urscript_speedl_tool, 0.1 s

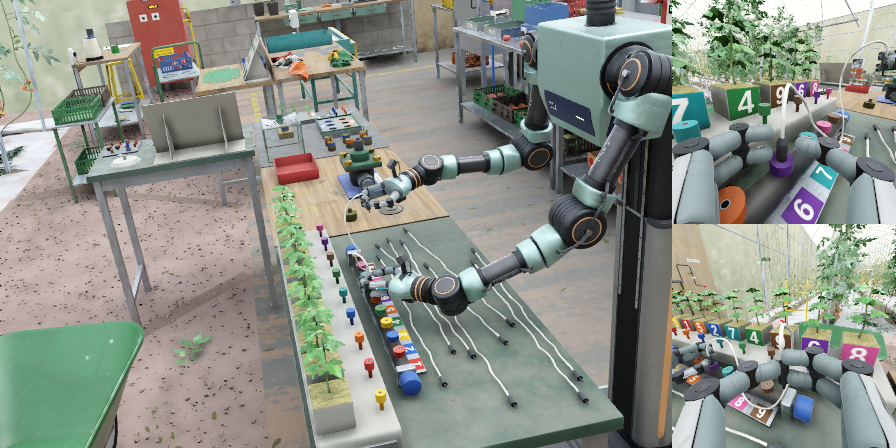R 0 677 1678, -82 14 -56, -56 0 83, 2, tips 0 -11 129, 12 6 130, -12 10 130. L -14 769 1437, -76 5 65, 65 1 76, 20, tips 0 19 130, 12 -18 130, -12 -18 130. Base. Camera 843, -5 40 92, 99 12 0

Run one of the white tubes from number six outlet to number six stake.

speedl(in_tool([0.001, 0.011, 0.014, -0.04, 0.06, 0.01]), a=5) # right
rq_move(255) # right
set_thumb([0.000, 0.000, 0.000]) # right
set_index([0.000, 0.000, 0.000]) # right
set_middle([0.000, 0.000, 0.000]) # right
speedl(in_tool([0.041, 0.006, -0.103, 0.00, 0.00, 0.00]), a=5) # left
rq_move(213) # left
set_thumb([0.000, -0.010, -0.003]) # left
set_index([0.000, 0.000, 0.000]) # left
set_middle([0.000, 0.013, 0.000]) # left
set_base([0.000, 0.000, 0.00])
